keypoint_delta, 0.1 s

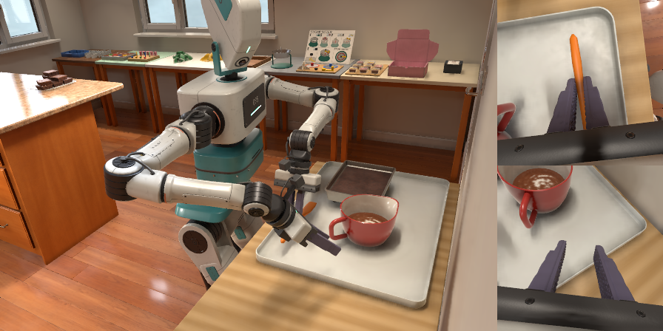R 160 639 825, 66 70 25, 36 0 -93, 44. L 84 705 1004, -15 94 -30, -88 1 47, 12. Base. Camera 762, -3 44 90, 100 7 0

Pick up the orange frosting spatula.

R500500500 L521456508504491469484491481 B500500500
